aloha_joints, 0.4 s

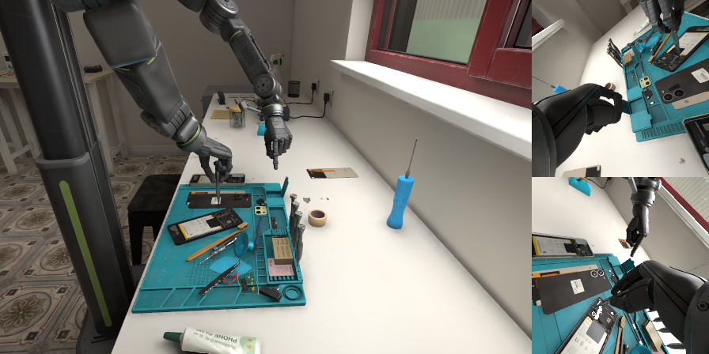R joints 18 67 -95 115 -38 -40 101, 250 -232 858, 3 3 -100, 93 37 4, 2, tips 13 31 105, 20 46 105, 5 47 106, -8 34 52, -18 34 47. L joints 58 -2 -120 53 114 -18 -45, 421 -120 842, -6 0 -100, -13 99 1, 0, tips 28 -65 79, 24 -89 104, 5 -33 54, -8 -32 49, -18 -31 46. Torso joints 925. Base. Camera 189 -866 1180, 24 86 -45, 96 -26 2
[1.016, -0.042, -2.095, 0.919, 1.988, -0.321, -0.790, 0.00, 0.028, -0.065, 0.079, 0.024, -0.089, 0.104, 0.005, -0.033, 0.054, -0.008, -0.032, 0.049, -0.018, -0.031, 0.046, 0.312, 1.164, -1.658, 2.005, -0.672, -0.704, 1.756, 0.03, 0.013, 0.031, 0.105, 0.020, 0.046, 0.105, 0.005, 0.047, 0.106, -0.008, 0.034, 0.052, -0.018, 0.034, 0.047, 0.925, 0.000, 0.000, 0.000]

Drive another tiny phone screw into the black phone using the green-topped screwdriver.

[1.015, -0.041, -2.093, 0.918, 1.989, -0.321, -0.792, 0.00, 0.028, -0.065, 0.079, 0.024, -0.092, 0.102, 0.005, -0.033, 0.054, -0.008, -0.032, 0.049, -0.018, -0.031, 0.046, 0.635, 1.198, -1.860, 1.866, -0.738, -0.054, 1.400, 0.00, 0.013, 0.036, 0.103, 0.020, 0.044, 0.105, 0.005, 0.044, 0.105, -0.008, 0.034, 0.052, -0.018, 0.034, 0.047, 0.925, 0.000, 0.000, 0.000]
